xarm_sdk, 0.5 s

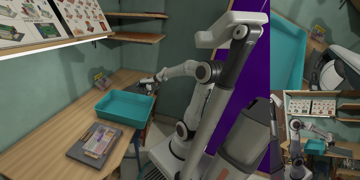R 565 -58 63, 16 7 -99, 94 30 17, 2, tips 25 49 155, 25 84 157, 9 61 106, -14 57 94, -30 56 85. Base. Camera -177 585 652, 69 -52 -49, -58 -81 4
arm.set_servo_cartesian([565.2, -58.2, 63.3, 170.3, -0.9, 107.9])
arm.set_gripper_position(14)
arm.move_thumb(24.8, 49.2, 154.9)
arm.move_index(25.4, 84.0, 156.7)
arm.move_middle(8.8, 61.4, 105.7)
arm.move_ring(-13.7, 57.0, 93.9)
arm.move_little(-30.5, 55.5, 85.1)
base.move(0.0, 0.0, 0.0)

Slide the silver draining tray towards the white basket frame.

arm.set_servo_cartesian([555.6, -70.7, 34.7, 171.0, -0.6, 107.8])
arm.set_gripper_position(12)
arm.move_thumb(24.9, 49.3, 154.9)
arm.move_index(25.7, 83.8, 157.2)
arm.move_middle(8.7, 61.4, 105.8)
arm.move_ring(-13.7, 57.0, 94.0)
arm.move_little(-30.3, 55.6, 85.2)
